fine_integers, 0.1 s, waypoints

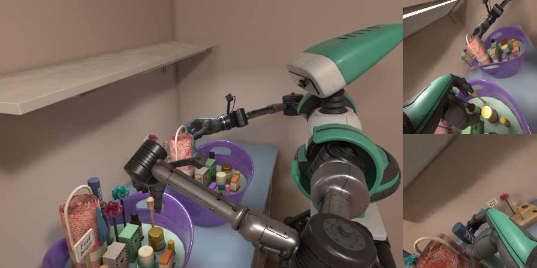R 516 -72 269, 34 90 -26, 94 -35 1, 23, tips 15 27 124, 23 64 125, 6 64 125, -10 42 56, -22 42 51. L 442 339 269, 9 -16 -98, -50 85 -18, 43, tips 15 -18 124, 24 -76 125, 6 -76 125, -10 -40 66, -21 -39 60. Base. Camera 135 889 684, 30 -88 -37, -95 -32 -2
51612,-7208,26901,-16915,-11887,-13044,2264,1521,2665,12392,2319,6415,12521,581,6442,12501,-988,4207,5596,-2185,4207,5098,44191,33919,26907,-8057,29815,-2704,4321,1477,-1760,12444,2369,-7577,12501,608,-7585,12488,-1010,-3997,6614,-2148,-3869,5977,0,0,0

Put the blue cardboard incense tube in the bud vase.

51590,-7226,26693,-16976,-11871,-12957,831,1604,3838,12151,2281,5964,12445,625,5992,12342,-946,4092,5682,-2149,4208,5085,44238,33949,26896,-8092,29777,-2733,4231,1484,-1753,12445,2367,-7587,12500,602,-7519,12481,-1013,-3997,6564,-2042,-3857,5892,22,25,-1
